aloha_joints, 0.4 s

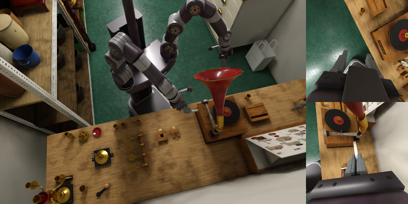R joints -16 -1 17 110 26 16 101, 490 -34 364, 58 29 -76, 80 -37 46, 7. L joints 45 11 9 120 32 25 -45, 367 423 262, 37 5 -93, 43 -90 12, 58. Torso joints 719. Base. Camera 677 -362 1289, -34 21 -92, 60 79 -5
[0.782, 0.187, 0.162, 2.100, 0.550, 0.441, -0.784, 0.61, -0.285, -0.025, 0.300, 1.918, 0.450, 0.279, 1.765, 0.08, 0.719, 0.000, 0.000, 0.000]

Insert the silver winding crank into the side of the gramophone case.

[0.782, 0.187, 0.162, 2.100, 0.550, 0.441, -0.784, 0.61, -0.368, 0.062, 0.306, 2.070, 0.367, -0.234, 1.746, 0.02, 0.719, 0.000, 0.000, 0.000]
